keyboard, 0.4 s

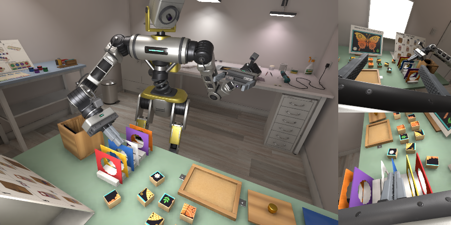R -157 381 483, 69 63 -35, -45 0 -89, 2. L 243 201 641, -71 7 -70, -70 -3 71, 110. Base. Camera 501, 2 47 88, 100 -5 0

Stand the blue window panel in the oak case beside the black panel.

R> r11 x2
